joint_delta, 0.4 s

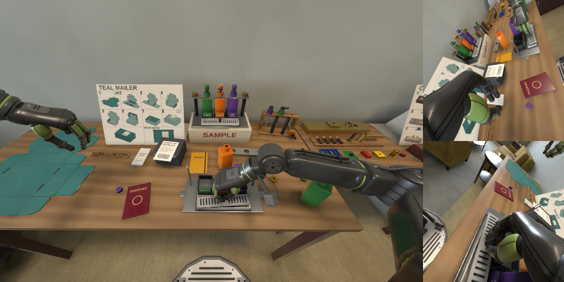R joints 70 47 -83 125 86 -53 -14, 330 -42 53, -3 5 -100, 4 100 5, 3, tips 15 36 124, 25 57 125, 7 52 125, -10 43 56, -22 42 51. L joints 97 84 -75 95 121 -86 -46, 399 399 237, 0 0 -100, -47 88 -1, 14, tips 15 -32 124, 23 -61 126, 7 -61 125, -10 -40 66, -21 -39 59. Torso joints 356. Base. Head 0 43. Camera 104 2 530, 73 0 -68, 0 -100 0

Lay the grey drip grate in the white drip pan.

R488500495496486509498497t501509497i497490496m500499500r500500500l500500500 L500500500499500500499500t500500500i500499500m500499499r500500500l500500500 B500500500 E500500
